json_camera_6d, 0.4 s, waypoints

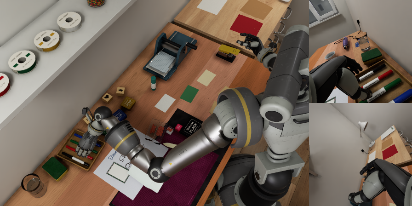R 377 -282 1310, -91 -35 23, 41 -62 67, 35, tips 13 7 104, 13 72 105, 5 36 63, -8 33 56, -18 32 50. L -308 185 1295, -29 40 87, 44 -75 49, 52, tips 13 -7 105, 18 -71 106, 3 -71 105, -10 -72 102, -23 -72 93. Camera 1267, -1 -55 -84
{"right": {"position": [0.377, -0.282, 1.310], "rotation": [0.088, -0.701, -0.707, 0.406, -0.623, 0.668], "gripper": 0.035, "thumb": [0.013, 0.007, 0.104], "index": [0.013, 0.072, 0.105], "middle": [0.005, 0.036, 0.063], "ring": [-0.008, 0.033, 0.056], "little": [-0.018, 0.032, 0.050]}, "left": {"position": [-0.308, 0.185, 1.295], "rotation": [-0.849, -0.527, -0.037, 0.443, -0.749, 0.493], "gripper": 0.052, "thumb": [0.013, -0.007, 0.105], "index": [0.018, -0.071, 0.106], "middle": [0.003, -0.071, 0.105], "ring": [-0.010, -0.072, 0.102], "little": [-0.023, -0.072, 0.093]}}

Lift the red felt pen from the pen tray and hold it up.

{"right": {"position": [0.378, -0.282, 1.310], "rotation": [0.089, -0.701, -0.708, 0.405, -0.623, 0.669], "gripper": 0.016, "thumb": [0.013, 0.019, 0.104], "index": [0.013, 0.058, 0.104], "middle": [0.005, 0.036, 0.062], "ring": [-0.008, 0.034, 0.055], "little": [-0.018, 0.033, 0.049]}, "left": {"position": [-0.310, 0.188, 1.298], "rotation": [-0.857, -0.514, -0.031, 0.433, -0.752, 0.497], "gripper": 0.020, "thumb": [0.013, -0.024, 0.105], "index": [0.018, -0.054, 0.106], "middle": [0.003, -0.054, 0.105], "ring": [-0.010, -0.054, 0.102], "little": [-0.023, -0.060, 0.092]}}
